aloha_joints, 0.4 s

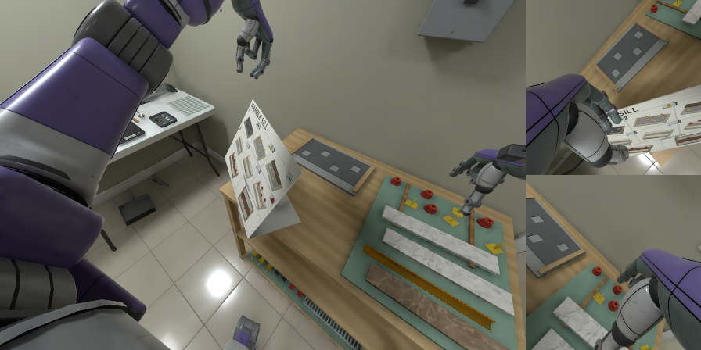R joints 59 35 -17 106 36 -98 23, 542 -252 255, 0 0 -100, 100 0 0, 72, tips 15 -12 123, 15 105 124, 6 44 74, -10 40 66. L joints 114 34 -58 52 74 -110 -14, 558 293 423, -37 21 -91, -79 44 42, 30, tips 15 -24 125, 23 -69 125, 6 -69 125, -10 -40 66. Torso joints 497. Base. Head 26 47. Camera 119 36 570, 62 30 -73, 44 -90 0
[1.996, 0.590, -1.012, 0.901, 1.293, -1.925, -0.238, 0.31, 0.015, -0.024, 0.125, 0.023, -0.069, 0.125, 0.006, -0.069, 0.125, -0.010, -0.040, 0.066, 1.022, 0.619, -0.304, 1.851, 0.621, -1.706, 0.410, 0.75, 0.015, -0.012, 0.123, 0.015, 0.105, 0.124, 0.006, 0.044, 0.074, -0.010, 0.040, 0.066, 0.497, 0.000, 0.000, 0.000, 0.458, 0.816]

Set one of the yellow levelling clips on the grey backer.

[1.997, 0.589, -1.013, 0.894, 1.293, -1.925, -0.244, 0.31, 0.015, -0.024, 0.125, 0.023, -0.069, 0.125, 0.006, -0.069, 0.126, -0.010, -0.040, 0.066, 1.022, 0.618, -0.306, 1.854, 0.619, -1.707, 0.412, 0.75, 0.015, -0.012, 0.123, 0.015, 0.106, 0.124, 0.006, 0.044, 0.074, -0.010, 0.040, 0.066, 0.497, 0.035, -0.045, 0.202, 0.455, 0.815]
